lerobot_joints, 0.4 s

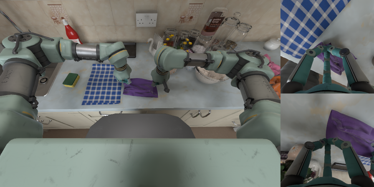R joints 75 31 -87 119 100 -112 49, 455 -100 978, 22 0 -98, 25 97 6, 0, tips 0 -6 147, 7 5 146, -6 5 146. L joints 85 28 -100 112 -138 96 43, 476 92 973, 18 0 -98, 95 -26 18, 0, tips 0 5 147, 2 -4 146, -10 -7 147. Torso joints 464. Base. Head 0 60. Camera 94 0 1483, 50 0 -87, 0 -100 0
{"right_j1.pos": 75.3, "right_j2.pos": 30.7, "right_j3.pos": -87.0, "right_j4.pos": 119.3, "right_j5.pos": 100.4, "right_j6.pos": -111.9, "right_j7.pos": 48.9, "right_grip.pos": 0, "right_thumb_x.pos": 0.0, "right_thumb_y.pos": -6.1, "right_thumb_z.pos": 146.8, "right_index_x.pos": 7.3, "right_index_y.pos": 4.7, "right_index_z.pos": 146.1, "right_middle_x.pos": -6.3, "right_middle_y.pos": 5.3, "right_middle_z.pos": 146.2, "left_j1.pos": 85.3, "left_j2.pos": 28.2, "left_j3.pos": -99.6, "left_j4.pos": 112.3, "left_j5.pos": -138.3, "left_j6.pos": 95.7, "left_j7.pos": 43.2, "left_grip.pos": 0, "left_thumb_x.pos": 0.0, "left_thumb_y.pos": 5.2, "left_thumb_z.pos": 146.8, "left_index_x.pos": 2.5, "left_index_y.pos": -4.4, "left_index_z.pos": 146.2, "left_middle_x.pos": -9.5, "left_middle_y.pos": -6.6, "left_middle_z.pos": 146.6, "t1.pos": 464.3, "forward.pos": 0.0, "left.pos": 0.0, "turn_left.pos": 0.0, "pan.pos": 0.1, "tilt.pos": 60.1}

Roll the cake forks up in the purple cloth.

{"right_j1.pos": 75.8, "right_j2.pos": 30.9, "right_j3.pos": -88.7, "right_j4.pos": 124.3, "right_j5.pos": 97.6, "right_j6.pos": -113.2, "right_j7.pos": 54.3, "right_grip.pos": 0, "right_thumb_x.pos": 0.0, "right_thumb_y.pos": -2.3, "right_thumb_z.pos": 144.8, "right_index_x.pos": 4.2, "right_index_y.pos": 3.3, "right_index_z.pos": 144.6, "right_middle_x.pos": -2.9, "right_middle_y.pos": 3.2, "right_middle_z.pos": 144.0, "left_j1.pos": 85.6, "left_j2.pos": 28.8, "left_j3.pos": -100.3, "left_j4.pos": 116.6, "left_j5.pos": -141.7, "left_j6.pos": 96.7, "left_j7.pos": 46.8, "left_grip.pos": 17, "left_thumb_x.pos": 0.0, "left_thumb_y.pos": -16.1, "left_thumb_z.pos": 133.0, "left_index_x.pos": -21.4, "left_index_y.pos": 12.1, "left_index_z.pos": 124.8, "left_middle_x.pos": 16.4, "left_middle_y.pos": 9.8, "left_middle_z.pos": 126.8, "t1.pos": 464.3, "forward.pos": 0.0, "left.pos": 0.0, "turn_left.pos": 0.0, "pan.pos": 0.1, "tilt.pos": 60.1}
